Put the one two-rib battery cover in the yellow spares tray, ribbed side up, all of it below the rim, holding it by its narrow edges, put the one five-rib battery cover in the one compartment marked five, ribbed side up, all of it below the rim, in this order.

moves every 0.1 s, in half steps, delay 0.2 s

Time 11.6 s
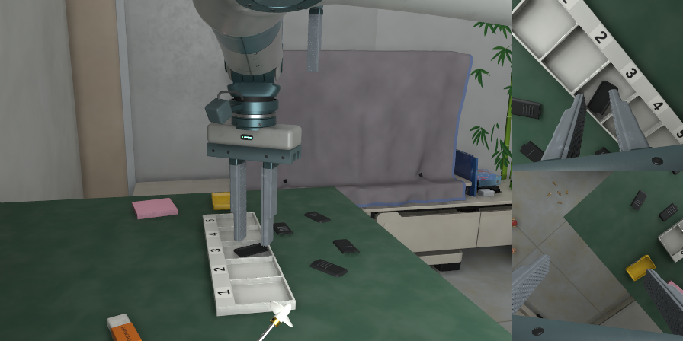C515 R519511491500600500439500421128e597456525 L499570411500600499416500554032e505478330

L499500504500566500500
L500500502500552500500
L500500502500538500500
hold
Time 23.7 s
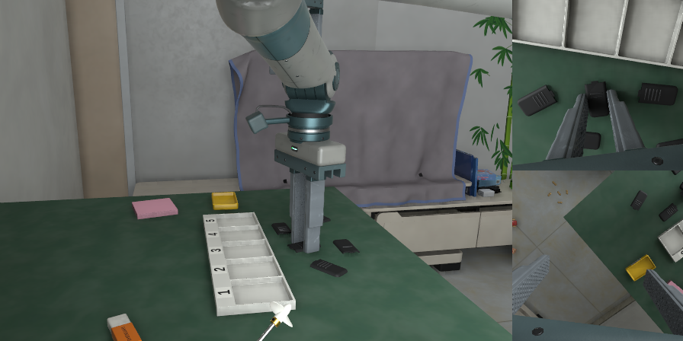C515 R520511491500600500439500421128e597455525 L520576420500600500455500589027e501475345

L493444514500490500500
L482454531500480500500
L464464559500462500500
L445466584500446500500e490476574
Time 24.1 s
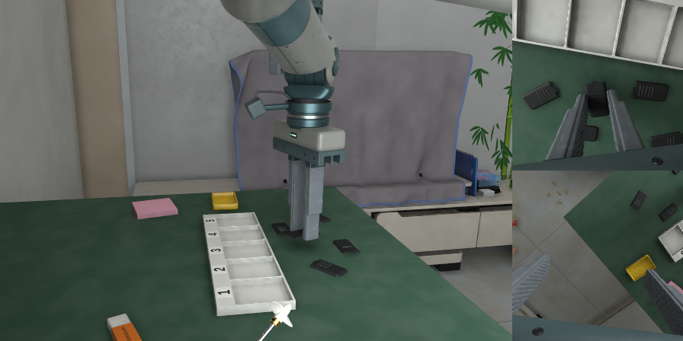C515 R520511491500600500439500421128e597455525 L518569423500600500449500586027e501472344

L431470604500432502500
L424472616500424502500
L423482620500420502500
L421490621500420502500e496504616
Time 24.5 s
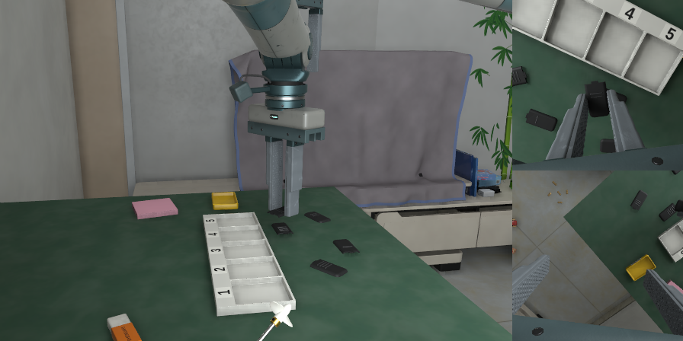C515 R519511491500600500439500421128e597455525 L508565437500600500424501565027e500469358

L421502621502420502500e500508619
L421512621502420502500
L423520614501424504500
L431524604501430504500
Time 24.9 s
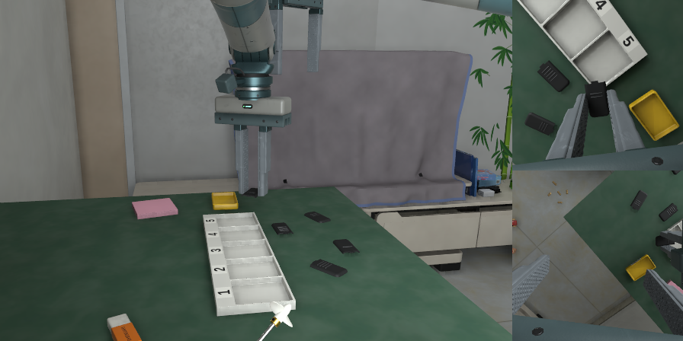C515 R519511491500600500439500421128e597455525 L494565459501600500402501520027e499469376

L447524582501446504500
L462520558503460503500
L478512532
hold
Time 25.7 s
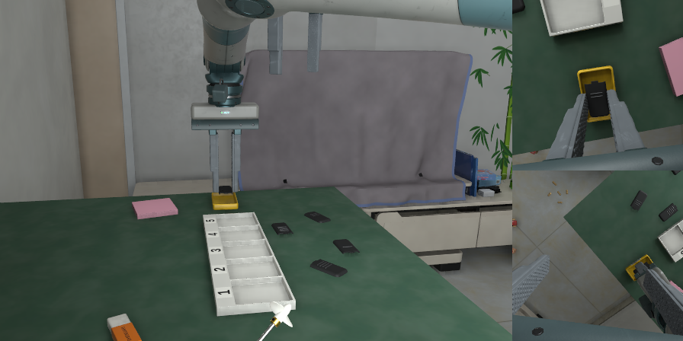C515 R520511491500600500439500421128e597455525 L484570473500600501401500487027e502475393

L500502500
L498508502
L498514502498500498500
L500516502
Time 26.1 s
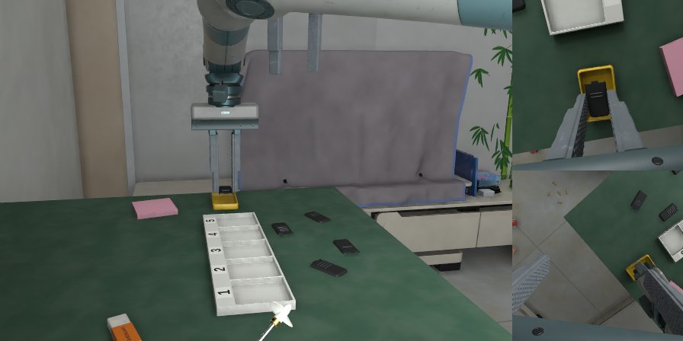C515 R520511491500600500439500421128e597455525 L484570473500600500401500487027e502476394

L500516500
L502512500e502510510
L502506500500500502500e502504508
L502502500e502502508
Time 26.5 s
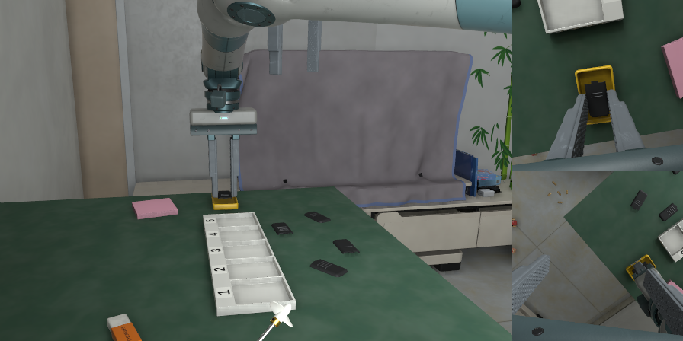C515 R519511491500600500439500421128e597455525 L484573474501600499401501487027e502478395

hold
hold
hold
L504500499500500500510
L504500499500500500505
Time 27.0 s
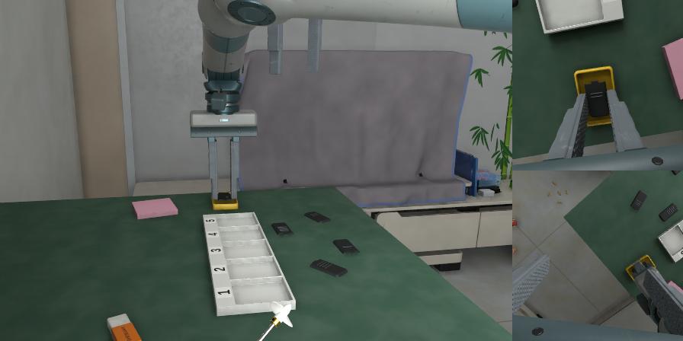C515 R520511491500600500439500421128e597455525 L483573474500600500401500487027e502477395

L504496499
L502486500
L503472497500500500508
L512466489500498500500
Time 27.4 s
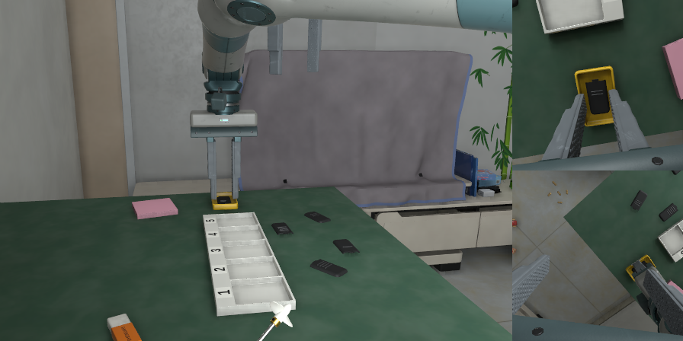C515 R520511491500600500439500421128e597455525 L484573474500600500401500487032e502477395

L523466474
L540468452500496500500e493470452
L557466434500496500500e492464436
L571470416500494500500e492464420
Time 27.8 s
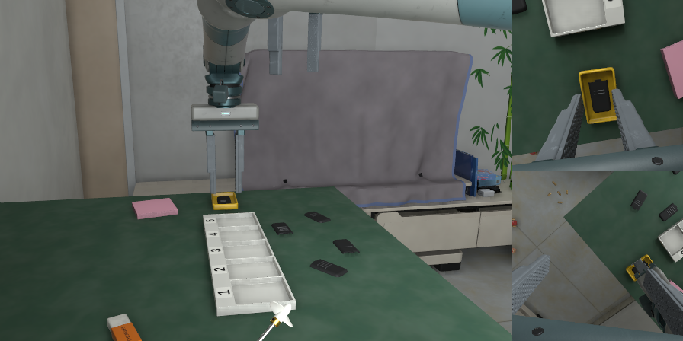C515 R520511491500600500439500421128e597455525 L485569471500600500401500486040e501473390

L580478408500494500500e493472415
L583492403500492498500e495482413
L583504403500492498500e497488415
L579518406500492498500e498500427
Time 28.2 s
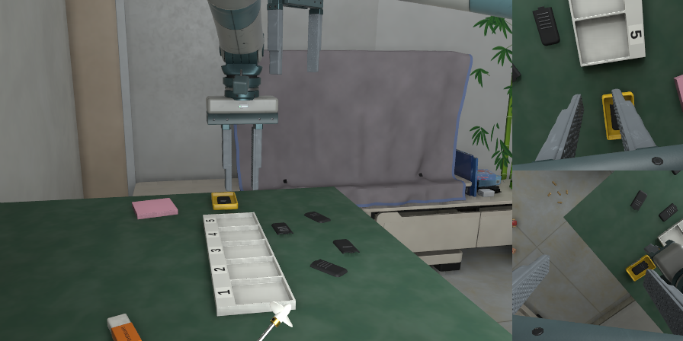C515 R520511491500600500439500421128e597455525 L496565458499600500401499483040e500467376

L573526414500494498500e500504436
L557526434e499510451
L543522453498496498500
L527512473
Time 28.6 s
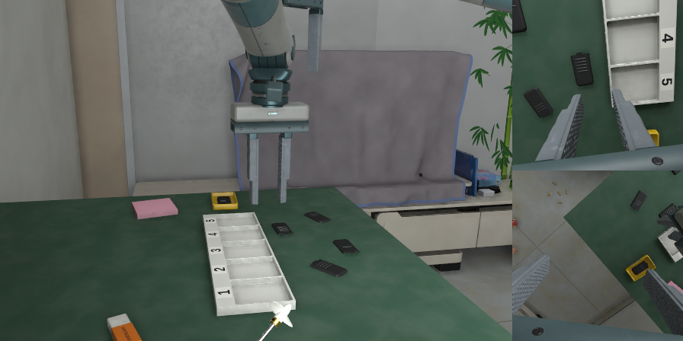C515 R520511491500600500439500421128e597455525 L509568442500600501402500479040e500467364

hold
hold
hold
hold
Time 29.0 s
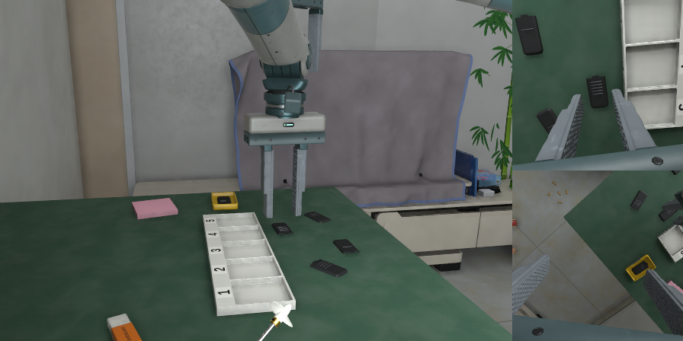C515 R519511491500600500439500421128e597455525 L512570439500600500403500477040e499468362

hold
L500512500502502500500
L500526500
L500534500
L500530500
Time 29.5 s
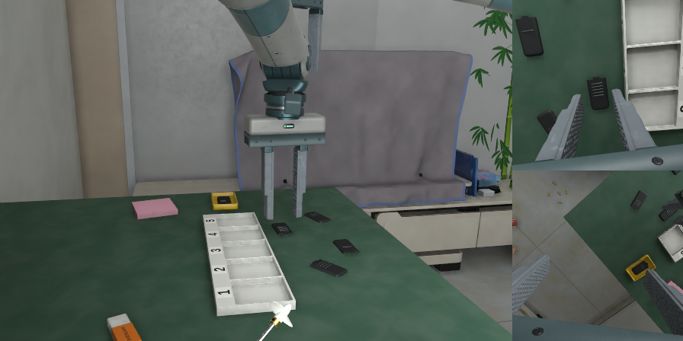C515 R520511491500600500439500421128e597455525 L512573438501600500402501478040e499469362

L500522500
L502514500
hold
hold
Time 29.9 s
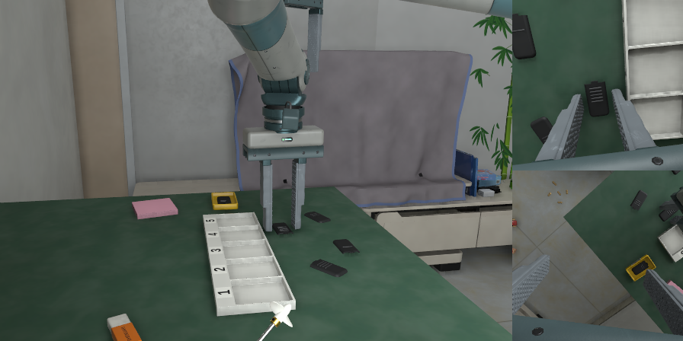C515 R520511491500600500439500421128e597455525 L511576438501600500402501478040e499472362

hold
L502502502500500500483
hold
hold
hold
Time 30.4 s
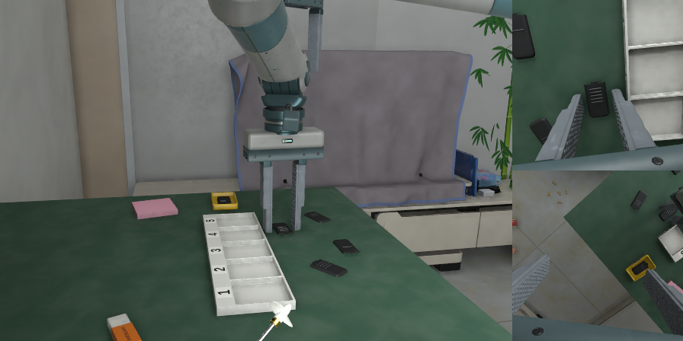C515 R520511491500600500439500421128e597455525 L511576438500600500402500478027e499472363

hold
L502502500500500500494
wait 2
L504474499
L500452500
L482442504500502500500
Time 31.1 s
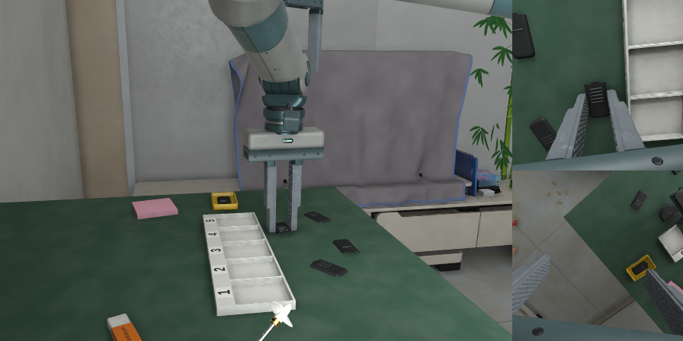C515 R520511491500600500439500421128e597455525 L511576438500600500402500478027e499472363

L461452509500504500500e503478497
L426472517500506500500e500494510
L401488523500508500500e498504517
L404502520500508502500
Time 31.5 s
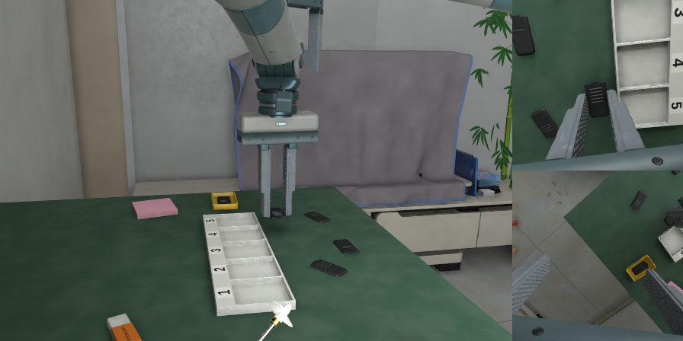C515 R520511491500600500439500421128e597455525 L506568440500600500402500480027e499468361

L425508515
L457508508501504504500
hold
hold
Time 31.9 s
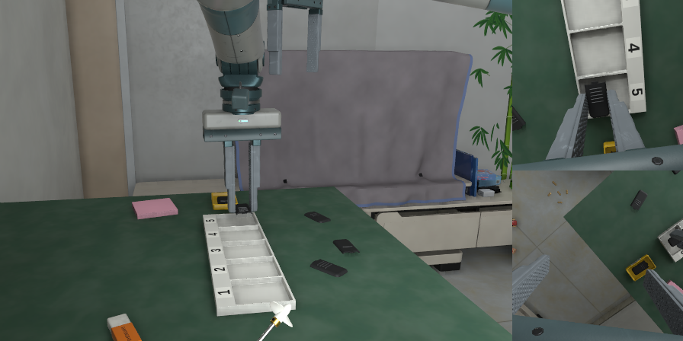C515 R519512491500600500439500421128e597455525 L492569443500600500401501483027e499470363

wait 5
L502496502
hold
hold
L502508502
L500518502498500498500
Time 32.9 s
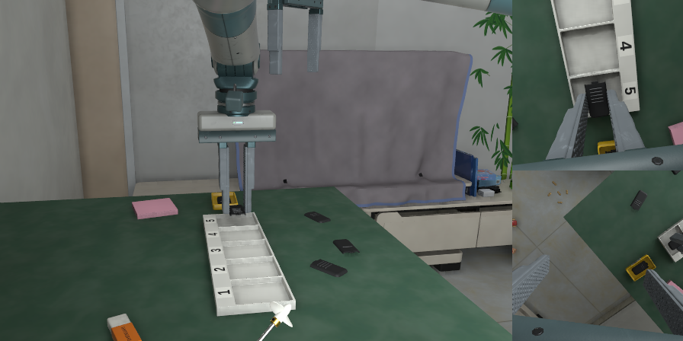C515 R519511491500600500439500421128e597455525 L491570443500600500401500484027e499470364

L502526500
L502526500
L504520499
L502514502
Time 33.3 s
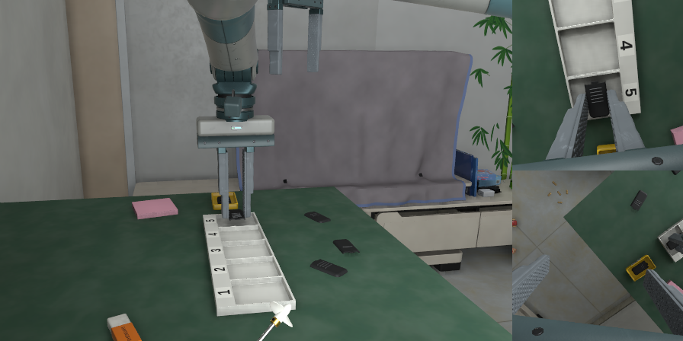C515 R519511491500600500439500421128e597455525 L491573443501600499401501484027e499472365

L502506502
hold
hold
hold
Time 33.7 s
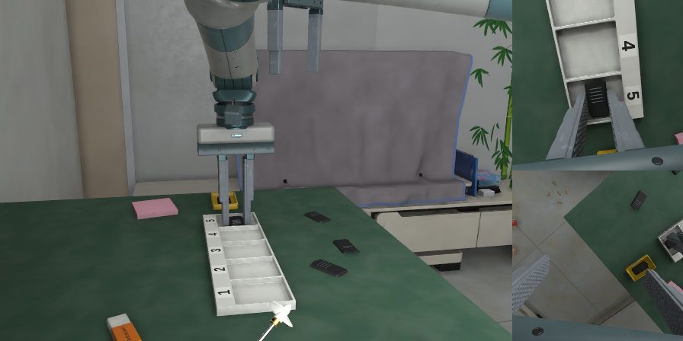C515 R519511491500600500439500421128e597455525 L491575443500600499401500484027e498474366

L502498500500498500510
L502498500500498500505
hold
hold
L502486500
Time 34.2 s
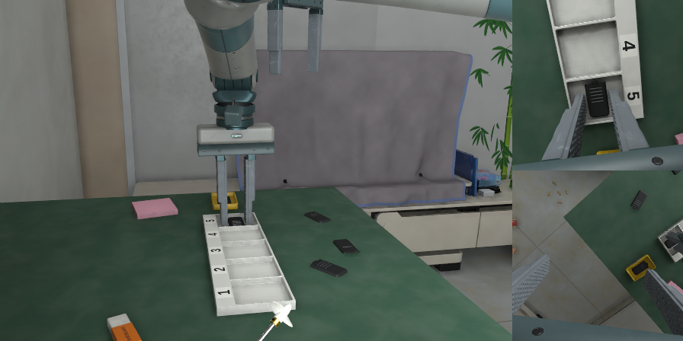C515 R519511491500600500439500421128e597455525 L491575443501600499401501483032e498474365

L504466499
L504450501500502502540
L502446502500502502540
L502438500500500500540
L502420500500500500540e506464492
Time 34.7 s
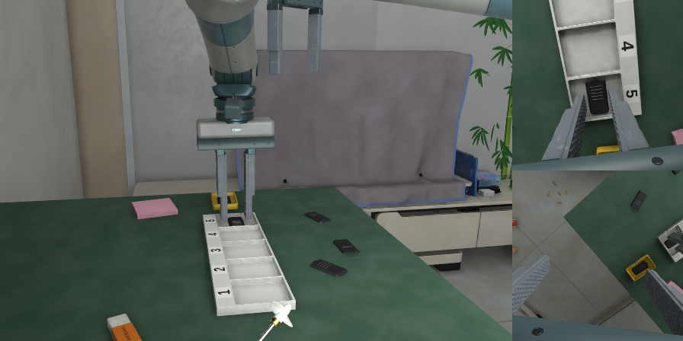C515 R519511491500600500439500421128e597455525 L491571443500600500401500483053e499471364

L502404500500500500540e509452488
L504396499500500500526e510452491
L504408499500500500500e510458491
L502428502
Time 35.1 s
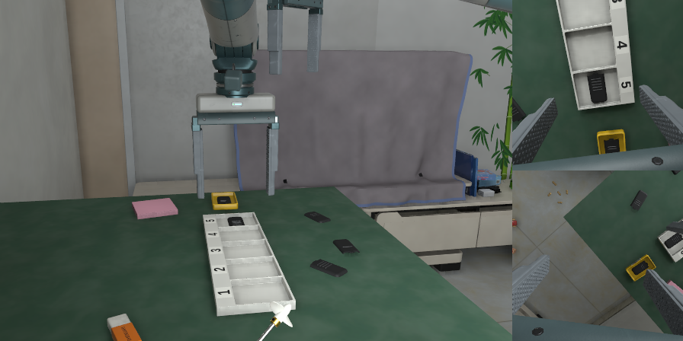C515 R519511491500600500439500421128e597455525 L491558443500600500401500483126e500464361

L502452502
L502474502500500500500
hold
hold
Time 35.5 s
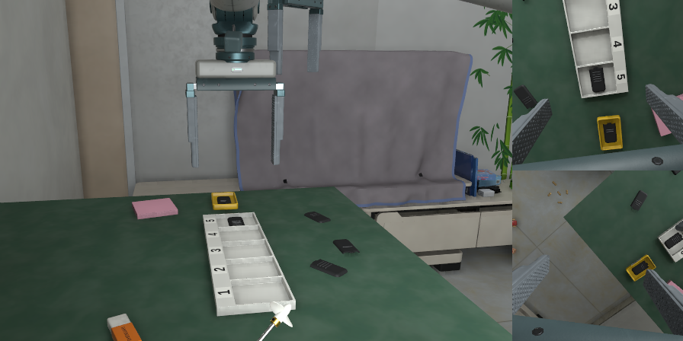C515 R519511491500600500439500421128e597455525 L491547443500600500401500484128e501460360

hold
hold
hold
hold
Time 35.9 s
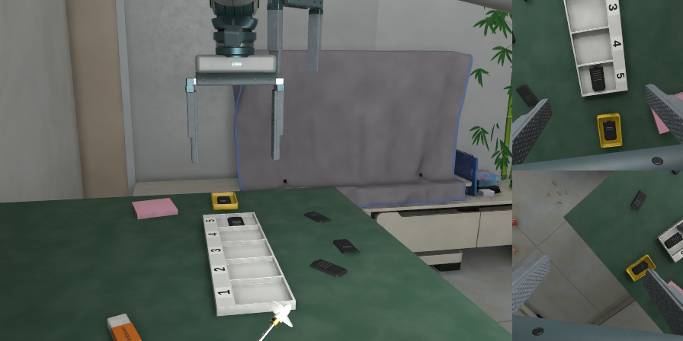C515 R519511491500600500439500421128e597455525 L491546443500600500401500484128e501459360

hold
hold
hold
hold
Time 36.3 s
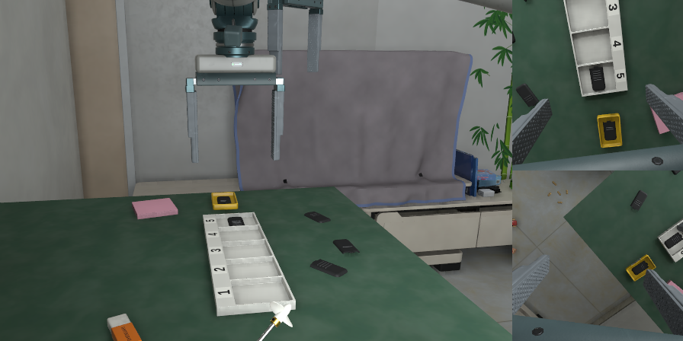C515 R519511491500600500439500421128e597455525 L491546443500600500401500483128e501459360

hold
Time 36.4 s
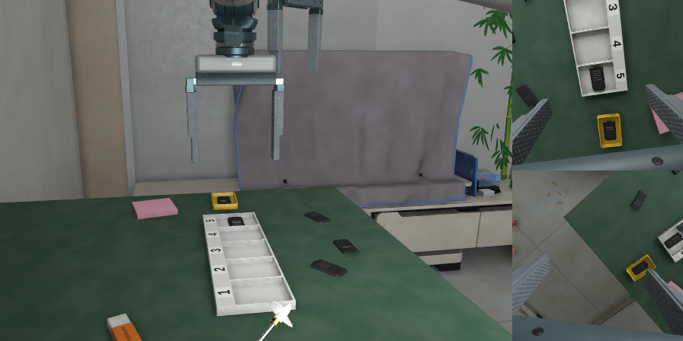C515 R519511491500600500439500421128e597455525 L491546443500600500401500483128e501459360

hold
hold
hold
hold
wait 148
done
